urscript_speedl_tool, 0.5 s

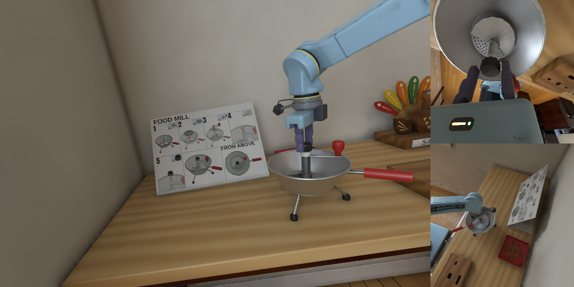R 221 172 499, 0 100 1, 72 -1 69, 42. Camera 338, -4 26 96, 99 17 0

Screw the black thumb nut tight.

speedl(in_tool([0.033, -0.016, 0.001, -0.02, 0.00, -1.98]), a=5)
rq_move(105)
